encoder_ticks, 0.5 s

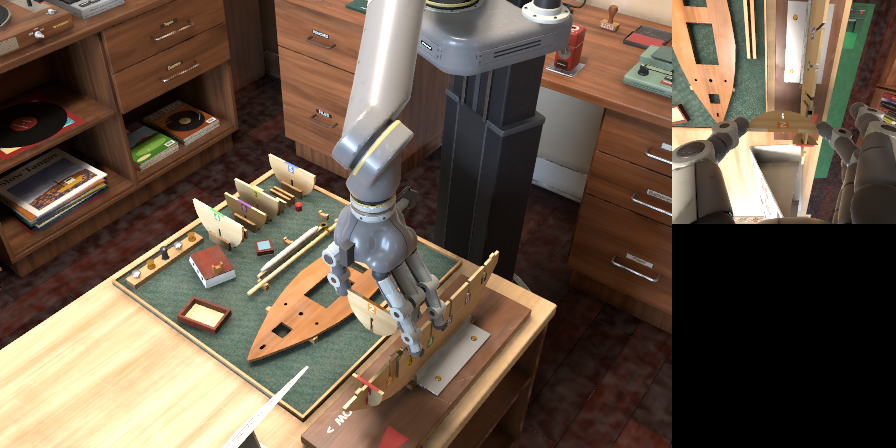R joints -45 57 4 68 -20 64 -81, 513 514 1026, -1 2 -100, -38 92 2, 92, tips 0 -60 176, 30 95 176, 0 55 178, -30 97 176. Torso joints 927. Base. Camera 888 1158 1806, -34 -69 -64, -89 46 -2
1532,2695,2093,2825,1825,2780,1125,92,0,-60,176,30,95,176,0,55,178,-30,97,176,927,0,0,2048

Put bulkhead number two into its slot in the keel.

1495,2793,2088,2621,1788,2903,1107,77,0,-50,176,30,95,176,0,40,177,-30,97,176,927,0,0,2048
